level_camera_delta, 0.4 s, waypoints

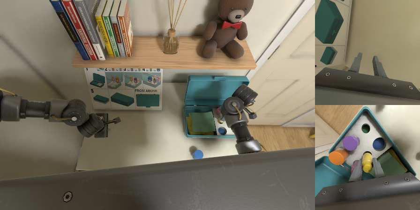R 364 730 345, 0 100 0, -52 0 -85, 30. L -259 734 295, 0 93 37, 3 37 -93, 32. Base. Head -6 60. Camera 1619, 0 87 50, 100 0 0

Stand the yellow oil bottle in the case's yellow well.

R500510500500500500494 L500500500 B500500500
